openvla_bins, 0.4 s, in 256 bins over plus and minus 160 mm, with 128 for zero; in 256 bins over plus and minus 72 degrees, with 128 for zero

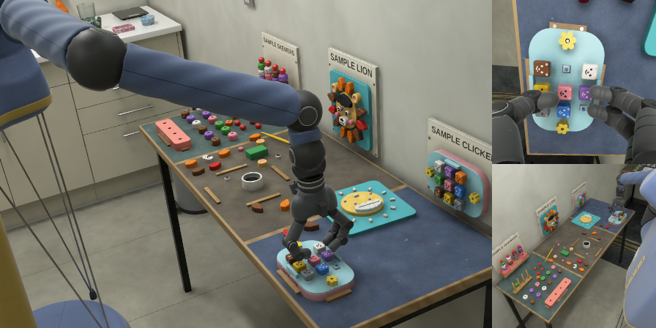R 171 205 1504, 15 87 47, 89 -32 32, 42, tips 0 -33 159, 15 31 160, -15 31 160. Base. Camera 1735, -11 -89 -45

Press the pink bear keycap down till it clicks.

142 130 136 128 128 127 72 128 128 128 128 128 128 128 128 128 128 128 128
